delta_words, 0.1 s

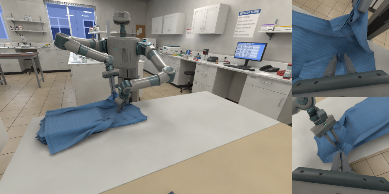R -247 402 1079, 21 87 -45, -96 26 6, 6. L -187 530 990, -27 88 38, 54 -19 82, 30. Base. Camera 555, 1 38 92, 100 -4 0

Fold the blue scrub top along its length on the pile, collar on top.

R right 0 open 2 L right 3 up 12 near 5 tipright 1 B500500500
